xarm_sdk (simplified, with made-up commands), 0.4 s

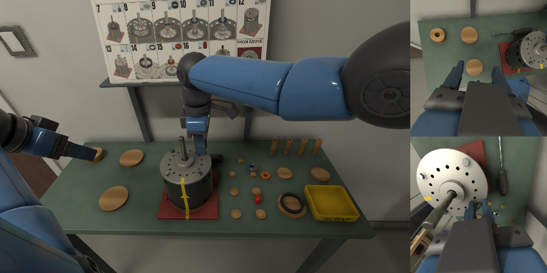R 511 149 941, 0 0 -100, 99 -16 0, 18. L 453 444 1010, 53 -22 -82, -39 -92 0, 66. Base. Camera 105 140 1314, 77 -1 -64, -5 -100 -5
right.set_servo_cartesian([511.2, 149.5, 941.1, 179.9, 0.1, 81.1])
right.set_gripper_position(160)
left.set_servo_cartesian([452.6, 444.5, 1010.2, -180.0, -34.9, -22.8])
left.set_gripper_position(597)
base.move(0.0, 0.0, 0.0)

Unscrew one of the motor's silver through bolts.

right.set_servo_cartesian([511.3, 148.5, 940.7, 179.9, 0.1, 27.8])
left.set_servo_cartesian([452.5, 444.4, 1010.3, -180.0, -34.9, -22.9])
base.move(0.2, 0.2, 0.0)
